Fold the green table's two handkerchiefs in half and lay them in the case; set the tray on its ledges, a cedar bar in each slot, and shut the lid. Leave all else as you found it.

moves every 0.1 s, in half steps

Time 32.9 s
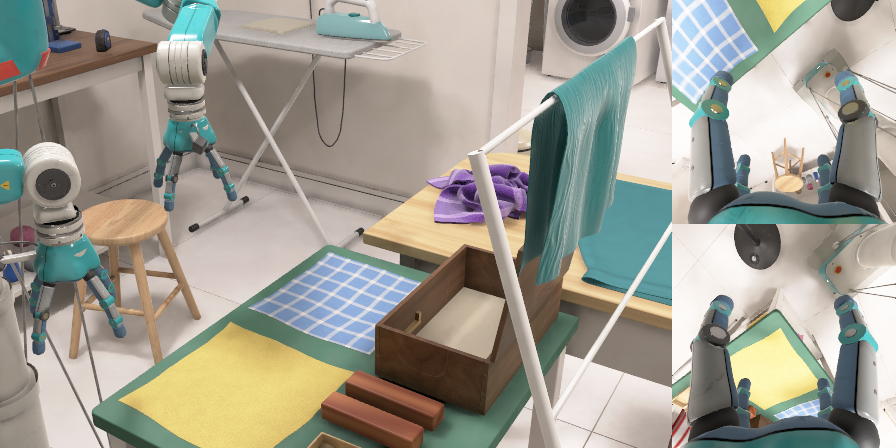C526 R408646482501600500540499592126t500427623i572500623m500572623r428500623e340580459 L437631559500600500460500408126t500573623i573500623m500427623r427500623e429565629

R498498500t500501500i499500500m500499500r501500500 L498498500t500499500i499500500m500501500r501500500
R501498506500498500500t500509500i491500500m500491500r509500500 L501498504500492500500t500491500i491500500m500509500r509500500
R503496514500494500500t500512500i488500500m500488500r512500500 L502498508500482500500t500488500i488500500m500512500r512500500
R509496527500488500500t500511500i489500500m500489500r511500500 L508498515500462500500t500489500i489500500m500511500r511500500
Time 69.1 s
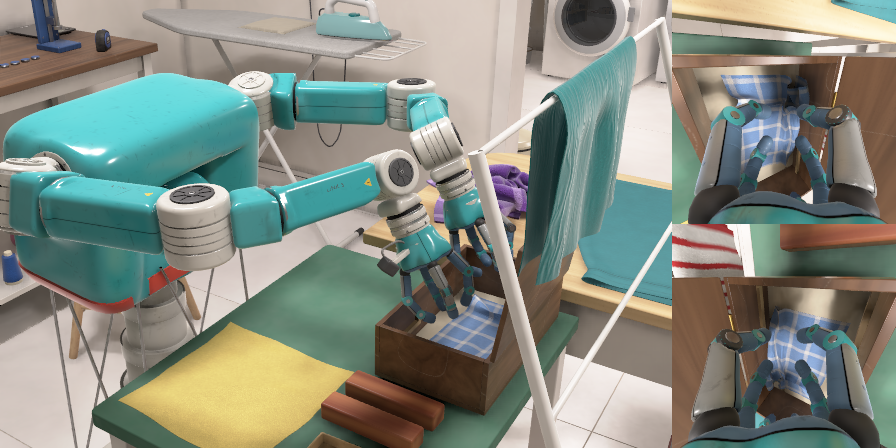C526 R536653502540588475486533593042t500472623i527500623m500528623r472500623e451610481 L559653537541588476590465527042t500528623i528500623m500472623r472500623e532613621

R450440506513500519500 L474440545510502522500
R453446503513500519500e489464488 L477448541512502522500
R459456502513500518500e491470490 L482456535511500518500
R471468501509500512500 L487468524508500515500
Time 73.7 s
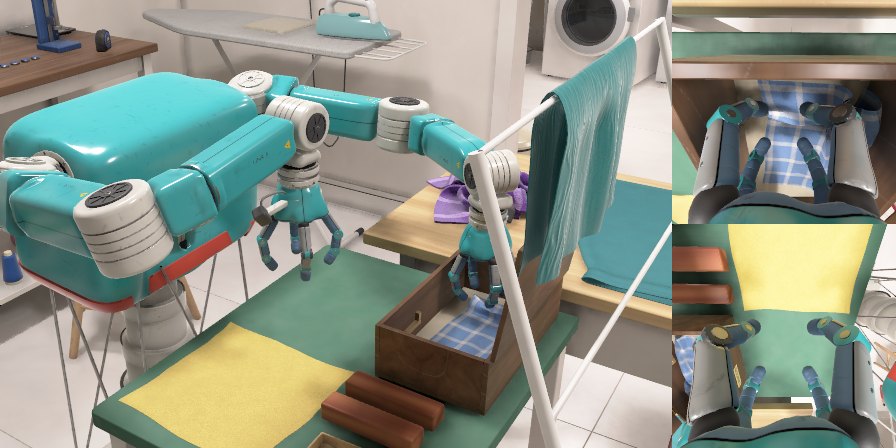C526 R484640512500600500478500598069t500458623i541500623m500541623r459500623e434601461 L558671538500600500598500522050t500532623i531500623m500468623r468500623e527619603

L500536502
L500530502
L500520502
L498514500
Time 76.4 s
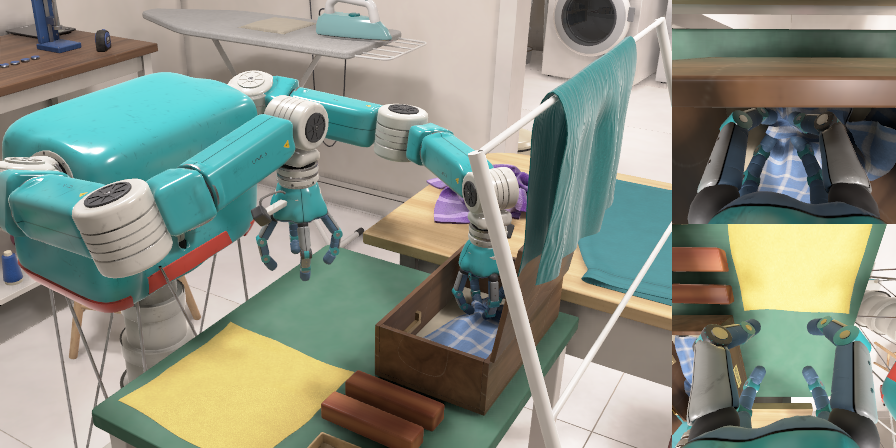C526 R483640512500600500478500598069t500458623i541500623m500541623r459500623e434601461 L558677538501600500598499521021t500515623i518500623m500480623r481500623e526622603

Lt500495500i495500500m500504500r505500500
Lt500495500i495500500m500504500r505500500
Lt500499500i495500500m500504500r505500500
Lt500501500i495500500m500504500r505500500
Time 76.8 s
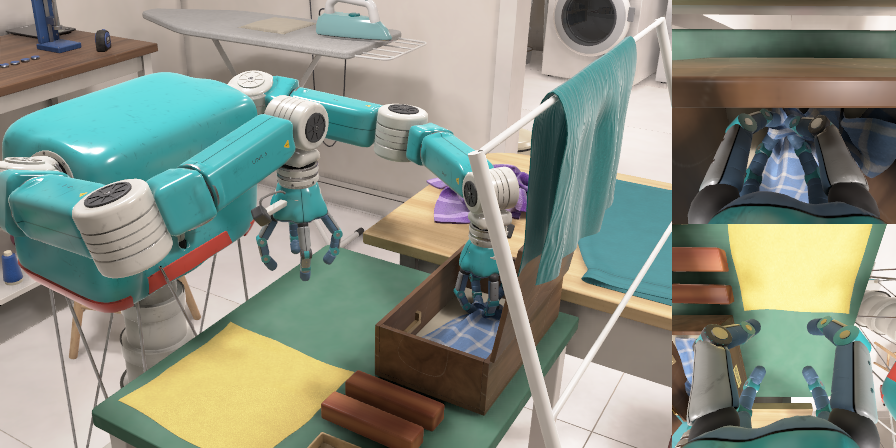C526 R483640512500600500478500598069t500458623i541500623m500541623r459500623e434601461 L558677538501600500598499521013t500510623i513500623m500483623r485500623e526622602

Li495500500m500504500r505500500
Li495500500m500504500r505500500
Li499500500m500505500r505500500
Li501500500m500505500r502500500
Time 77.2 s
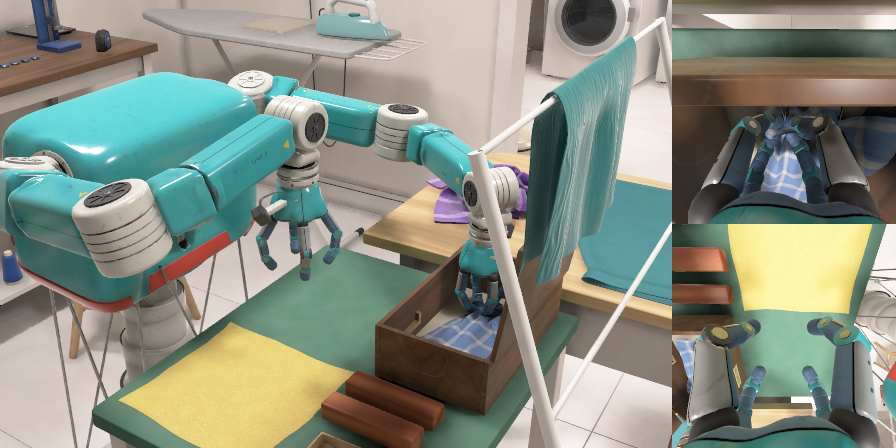C526 R483640512500600500478500598069t500458623i541500623m500541623r459500623e434601461 L558677538501600500598499521013t500512623i510500623m500486623r488500624e526622602

Lm500504500r500500499
Lt500493497i489500495m500510495r511500495
Lt500487493i480500488m500518489r520500488
Lt500483490i474500483m500523484r526500483
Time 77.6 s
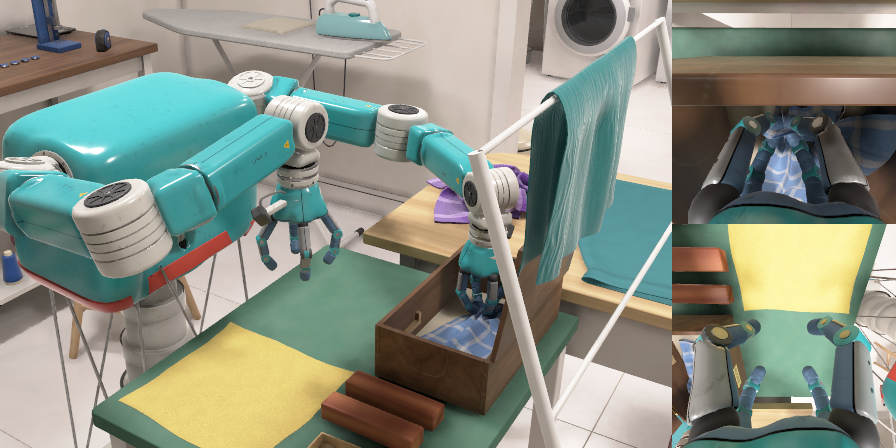C526 R483640512500600500478500598069t500458623i541500623m500541623r459500623e434601461 L558677538500600500598500521009t500511623i509500622m500488623r490500623e526622602

Li477500484
hold
Lr523500484
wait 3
L499508504t500482488i474500481m500526482r527500481
L499506504t500480486i472500478m500528479r529500478
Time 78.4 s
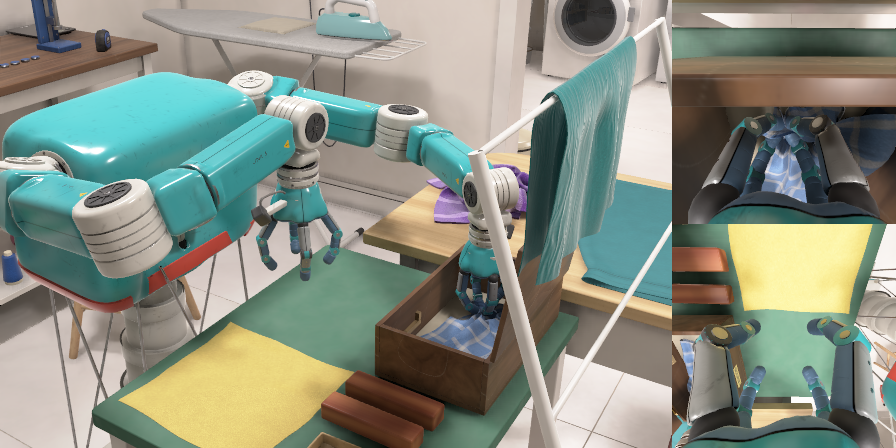C526 R483640512500600500478500598069t500458623i541500623m500541623r459500623e434601461 L558677538501600500598499521008t500510622i508500622m500488622r491500622e526622602

L499502504
R498498500 L499494504r529500477
R494498499 L497480503
R487498497 L496462499
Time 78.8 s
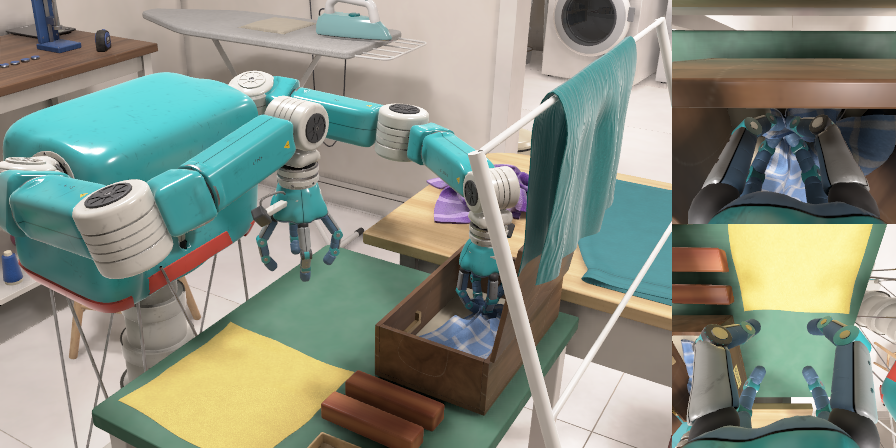C526 R483640512500600500478500598069t500458623i541500623m500541623r459500623e434601460 L558677538500600501598500521008t500510622i508500622m500489622r491500622e526622603

R481500496 L493444498
R476502495 L491434498
R474502494 L491426498500500502500
R473502492 L489424498
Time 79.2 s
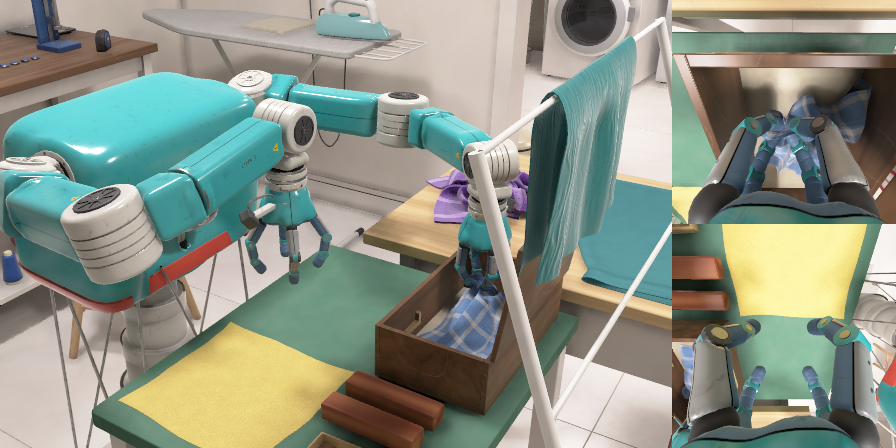C526 R479640511500600500478500598069t500458623i541500623m500541623r459500623e431602458 L557663537500600501598500521008t500510622i508500622m500489622r491500622e526615602

R471502493 L483420498
R469502493 L475420498
R468502494 L465418500
R468502495500500502500 L457418500
